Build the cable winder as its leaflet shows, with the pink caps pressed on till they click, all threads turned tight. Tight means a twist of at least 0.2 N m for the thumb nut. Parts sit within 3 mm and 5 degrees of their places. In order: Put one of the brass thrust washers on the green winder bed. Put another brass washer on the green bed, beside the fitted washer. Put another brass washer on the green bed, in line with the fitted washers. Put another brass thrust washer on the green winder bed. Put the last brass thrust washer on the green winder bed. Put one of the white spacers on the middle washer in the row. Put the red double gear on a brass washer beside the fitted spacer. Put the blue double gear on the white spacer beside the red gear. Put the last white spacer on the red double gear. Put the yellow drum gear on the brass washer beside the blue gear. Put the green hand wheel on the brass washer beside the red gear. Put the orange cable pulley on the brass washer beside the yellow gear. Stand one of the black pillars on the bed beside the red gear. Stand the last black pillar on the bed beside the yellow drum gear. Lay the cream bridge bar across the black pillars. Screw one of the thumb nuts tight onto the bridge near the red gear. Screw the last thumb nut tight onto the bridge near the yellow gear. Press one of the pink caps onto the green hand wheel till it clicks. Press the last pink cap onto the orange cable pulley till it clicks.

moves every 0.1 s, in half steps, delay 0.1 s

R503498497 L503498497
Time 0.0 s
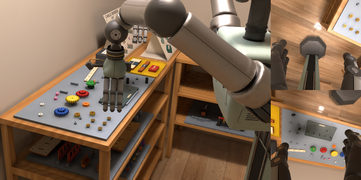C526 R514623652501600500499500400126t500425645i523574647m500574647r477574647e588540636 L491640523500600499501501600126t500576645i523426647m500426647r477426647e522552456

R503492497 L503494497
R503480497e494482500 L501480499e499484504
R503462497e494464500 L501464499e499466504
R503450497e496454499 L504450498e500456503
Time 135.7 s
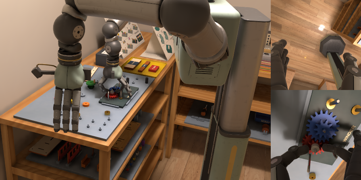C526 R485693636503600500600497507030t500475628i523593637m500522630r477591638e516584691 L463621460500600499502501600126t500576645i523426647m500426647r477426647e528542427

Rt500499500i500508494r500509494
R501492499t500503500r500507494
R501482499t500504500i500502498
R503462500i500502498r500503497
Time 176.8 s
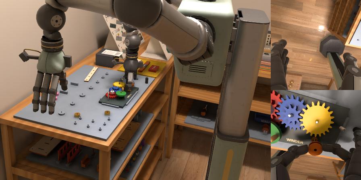C526 R506690655500600502503498600027t500475629i523589639m500520631r477588640e551582700 L448621483500600499522501598126t500576645i523426647m500426647r477426647e505542437

R495504497
R499504497
R503504499
R503504499
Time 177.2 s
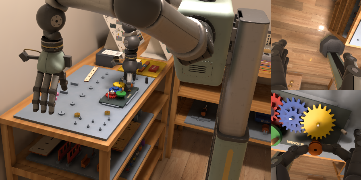C526 R505691655500600502503498600027t500475629i523589639m500520631r477588640e549582700 L448621483500600499522501598126t500576645i523426647m500426647r477426647e505542437

R503506499
R503506499
R502506501
R502508501
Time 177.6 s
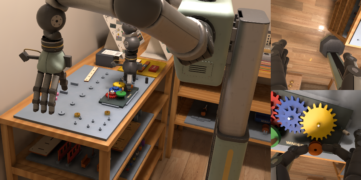C526 R505693655500600501503499600027t500475629i523589639m500520631r477588640e549583700 L448621483500600499522501598126t500576645i523426647m500426647r477426647e505542437

R502508501
R503508499
R503508499
R503508499
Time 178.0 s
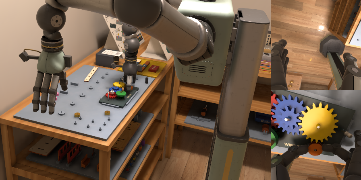C526 R505695655500600502503498600027t500475629i523589639m500520630r477588640e548584700 L448621483500600499522501598126t500576645i523426647m500426647r477426647e505542437

R502508501
R500508500
R500508500
R503508499
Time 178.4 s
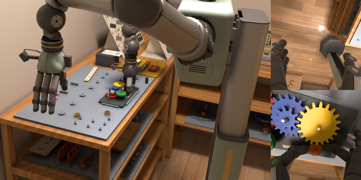C526 R505697655500600502503498600027t500475629i523589639m500519630r477588640e548585699 L448621483500600499522501598126t500576645i523426647m500426647r477426647e505542437

hold
R503502499i500499501
hold
Rt500503499i500498501m500496499
Rt500502499m500497499
Rt500501500i500500499m500499500
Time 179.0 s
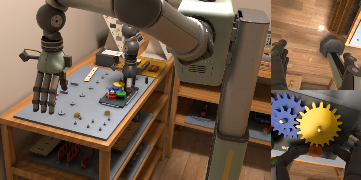C526 R505698655500600501503499600026t500476628i523587640m500520630r477588640e547585699 L448621483500600499522501598126t500576645i523426647m500426647r477426647e505542437

Rt500499500i500502499m500501500
hold
Rt500498500m500501500
Rt500498500m500501500
Rt500496500m500504500
Rt500493500i500505497m500508500r500505496
Rt500495500i500509494r500510493
Rt500497500i500510492r500511492
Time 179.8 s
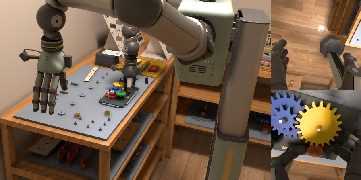C526 R505698655500600501503499600035t500472628i523590639m500524630r477589640e547585699 L448621483500600499522501598126t500576645i523426647m500426647r477426647e505542437

Ri500506495r500509493
Ri500504497r500506495
Rt500501501
R502492501
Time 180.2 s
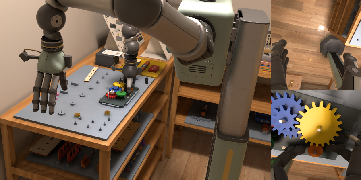C526 R505698655500600501503499600043t500469628i523598633m500529630r477601631e547585699 L448621483500600499522501598126t500576645i523426647m500426647r477426647e505542437

R502484501i500504496
R503464499i500503497
R503448499
R502436501502506501500
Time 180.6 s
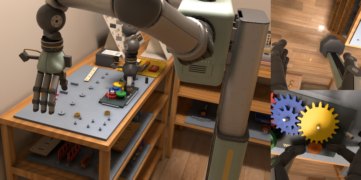C526 R505694655500600501503499600042t500470629i523601630m500529630r477602629e549584700 L448621483500600499522501598126t500576645i523426647m500426647r477426647e505542437

R501438505500514500500
R501452514500528500500
R501470522500544500500
R501486531500560500500e517492503
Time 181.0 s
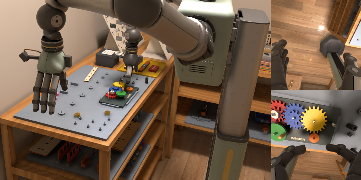C526 R505682657500600502514498599042t500470629i523603629m500529630r477602629e554580701 L448621483500600499522501598126t500576645i523426647m500426647r477426647e505542437

R500496537498572499500
R500500539498578499500
R502500540501582498500
R500498539501582498500
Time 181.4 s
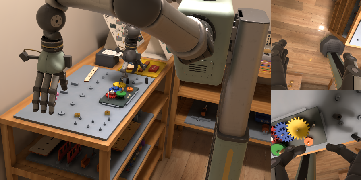C526 R505680664501600501561499579042t500470629i523603629m500529630r477602629e559579702 L448621483500600499522501598126t500576645i523426647m500426647r477426647e504542437

R500500539500580500500
R502504540500582500500
R502510540500582500500
R500524539500578500500
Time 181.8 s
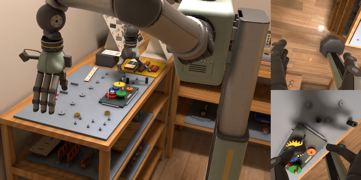C526 R505681673502600500596498529042t500470629i523603629m500529630r477602629e564581703 L448621483500600499522501598126t500576645i523426647m500426647r477426647e504542437

R501536538501574498500e497506501
R502538529500560500500e492504502
R500534521500544500500
R500522512500526500500
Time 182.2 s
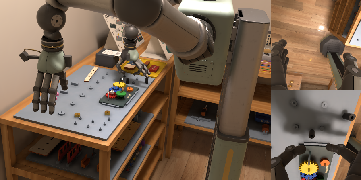C526 R504688681502600499597497476042t500470629i523603629m500529630r477602629e565582703 L448621483500600499522501598126t500576645i523426647m500426647r477426647e504542437

R501510505502512501500
hold
R503500499
hold
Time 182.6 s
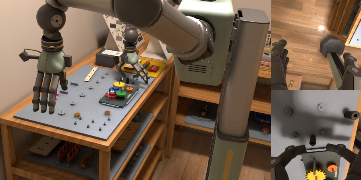C526 R504691683502600499593498464042t500470629i523603629m500529630r477602629e564583703 L448621483500600499522501598126t500576645i523426647m500426647r477426647e505542437

hold
R498502503t500503500m500498500
R493506508t500505500m500495500
R496516507t500505500
R499522502t500504500m500495500
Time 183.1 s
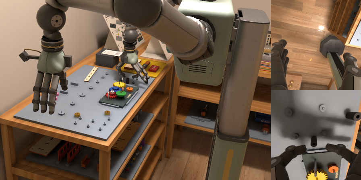C526 R503692684502600499593498464037t500472629i523603629m500526630r477602629e563584703 L448621483500600499522501598126t500576645i523426647m500426647r477426647e505542437

R503520499t500503500
R503512499t500499500m500499500
Rt500501499i500497503m500496499r500499501
Rt500501500i500500501m500499501r500500499
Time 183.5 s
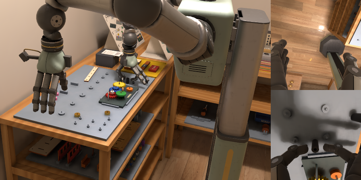C526 R503696684502600499593498464031t500475629i523603629m500523630r477602629e562585702 L448621483500600499522501598126t500576645i523426647m500426647r477426647e505542437

R503500499t500501499m500498499
Rt500503499i500499501m500496499r500499501
Rt500501500i500501499m500499500r500502498
Rt500504500m500496501
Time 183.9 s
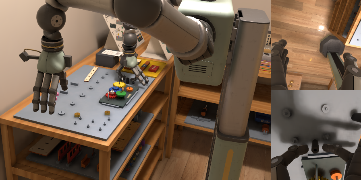C526 R503697684502600499593498464026t500476628i523601631m500520629r477599632e562585702 L448621483500600499522501598126t500576645i523426647m500426647r477426647e505542437

Rt500504500m500496501
R503498499t500504500r500503497
Rt500504500m500495500
Rt500504500m500495500
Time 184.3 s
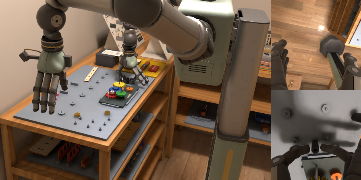C526 R503697684502600499593498464019t500479629i523601630m500516630r477599632e562585702 L448621483500600499522501598126t500576645i523426647m500426647r477426647e505542437

Rt500504500m500495500
Rt500504500m500495500
Rt500500499i500501499m500499499
Rt500501498i500499500m500496497r500502498
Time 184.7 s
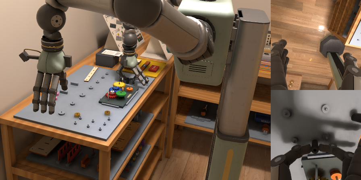C526 R503697684502600499593498464012t500482630i523601630m500512631r477599632e562585702 L448621483500600499522501598126t500576645i523426647m500426647r477426647e505542437

Rt500503497i500497503m500493495r500499501
Ri500494505r500496504
Rt500505498i500493505m500493497r500494505
Ri500493505r500494505
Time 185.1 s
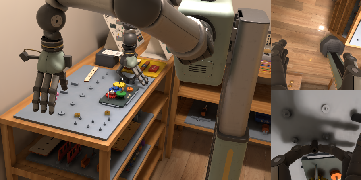C526 R503697684502600499593498464011t500482628i523597634m500511629r477596635e562585702 L448621483500600499522501598126t500576645i523426647m500426647r477426647e505542437

Ri500494504r500494504
Rt500505498i500493504m500493497
Ri500493504m500492497
Ri500493504
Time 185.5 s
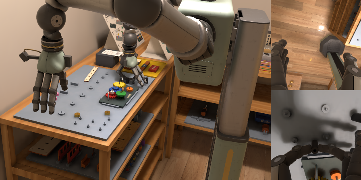C526 R503697684502600499593498464010t500483628i523588640m500511630r477586642e562585702 L448621483500600499522501598126t500576645i523426647m500426647r477426647e505542437

Ri500493503m500492496
R501496498
R503492499i500495502r500504497
R503482499
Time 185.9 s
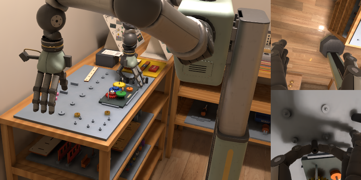C526 R503696684502600499593498464010t500483628i523580644m500511630r477584643e562585702 L448621483500600499522501598126t500576645i523426647m500426647r477426647e505542437

R501460498
R498440492500502500500
R492426474498508499500
R486426457498514499500
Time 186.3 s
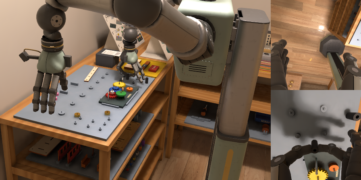C526 R503689683502600499593498464010t500483628i523579644m500511630r477584643e565583703 L448621483500600499522501598126t500576645i523426647m500426647r477426647e505542437

R475440432500522500500
R469462410501528498500e433480489
R462480397501532498500e410482480
R460492394500534500500e407490476
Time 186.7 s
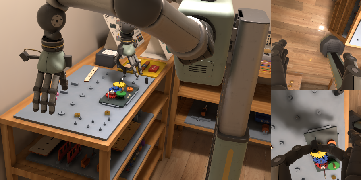C526 R497676667502600499585498447010t500483628i523579644m500511630r477584643e553578701 L448621483500600499522501598126t500576645i523426647m500426647r477426647e505543437

R460496389498534499500e401492468
R462498390498534499500e398494460
R463500393500534500500e401502452
R462500397499534502500e411504451
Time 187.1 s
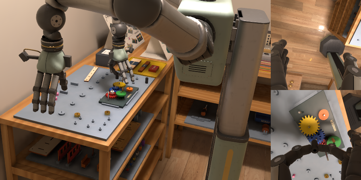C526 R489675646502600499571497430010t500483628i523579644m500511630r477584643e537577695 L448621483500600499522501598126t500576645i523426647m500426647r477426647e505542437

R469510413497528501500e426510453
R476516433498522499500e439510458
R487518458500514500500
R495514481499508502500
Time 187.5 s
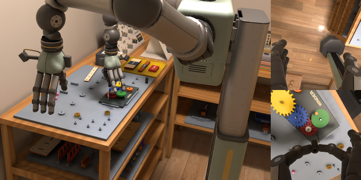C526 R482678627502600498555497416010t500483628i523579644m500511630r477584643e520579685 L448621483500600499522501598126t500576645i523426647m500426647r477426647e505542437

R501508494
hold
hold
hold
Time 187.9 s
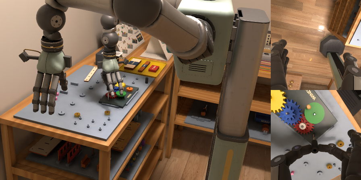C526 R481680624501600497552497414010t500483628i523579644m500511630r477584643e517580683 L448621483500600499522501598126t500576645i523426647m500426647r477426647e505542437

R502500501
R503502502
R504502505
R505504503
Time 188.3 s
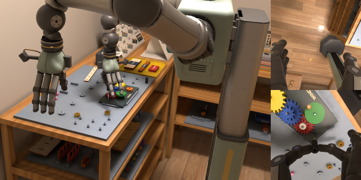C526 R481680624501600497552497414010t500483628i523579644m500511630r477584643e518580683 L448621483500600499522501598126t500576645i523426647m500426647r477426647e504542437

R503506502
R502506501
R502506501
R503506499
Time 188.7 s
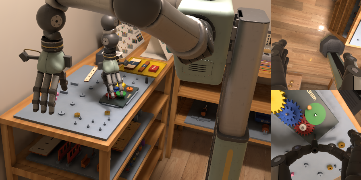C526 R481681624501600497552497415010t500483628i523579644m500511630r477584643e518581683 L448621483500600499522501598126t500576645i523426647m500426647r477426647e504542437

R503508499
R502498501
hold
hold
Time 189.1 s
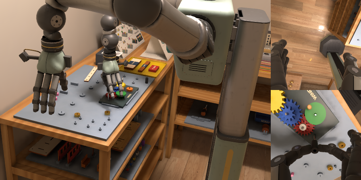C526 R481681624501600497552497415010t500483628i523579644m500511630r477584643e518581683 L448621483500600499522501598126t500576645i523426647m500426647r477426647e504542437

R504500500
hold
hold
R502494501
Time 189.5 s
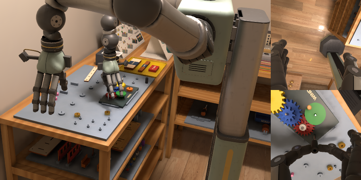C526 R481682624501600497552497415010t500483628i523579644m500511630r477584643e518581683 L448621483500600499522501598126t500576645i523426647m500426647r477426647e504542437

R502490501
hold
R503496499
hold
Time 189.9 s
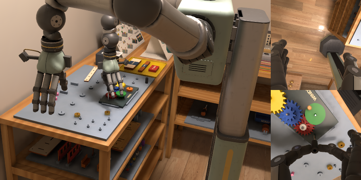C526 R481680624501600497552497414010t500483628i523579644m500511630r477584643e518581683 L448621483500600499522501598126t500576645i523426647m500426647r477426647e504542437

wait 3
R503498499
R503500499
R503504499
R502506501
R502504501
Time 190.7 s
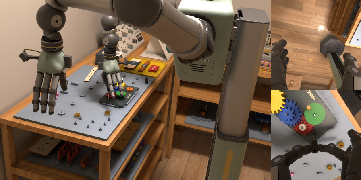C526 R481681624501600497552497415010t500483628i523579644m500511630r477584643e518581683 L448621483500600499522501598126t500576645i523426647m500426647r477426647e504542437

R502504501
R503506502
R504508500
R503508499
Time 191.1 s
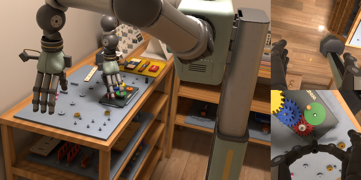C526 R481683624501600497552497415010t500483628i523579644m500511630r477584643e518582683 L448621483500600499522501598126t500576645i523426647m500426647r477426647e504542437

R502510501
R502510501
R502510501
R502510501
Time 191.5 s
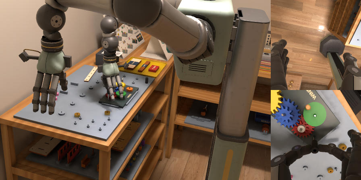C526 R481685624501600497552497415010t500483628i523579644m500511630r477584643e517583683 L448621483500600499522501598126t500576645i523426647m500426647r477426647e504542437

R502510501
R502510501
R502510501
R503510499
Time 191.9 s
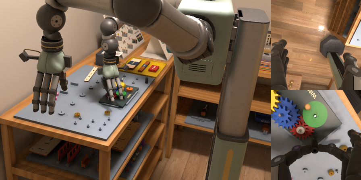C526 R481688624501600497552497415010t500483628i523579644m500511630r477584643e517585682 L448621483500600499522501598126t500576645i523426647m500426647r477426647e504542437

R503510499
R502510501
R502510501
R502510501
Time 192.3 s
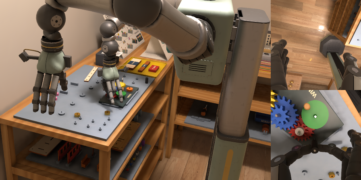C526 R481690624501600497552497415010t500483628i523579644m500511630r477584643e517586682 L448621483500600499522501598126t500576645i523426647m500426647r477426647e504542437

R502510501
R502508501
R503508499
R503510499
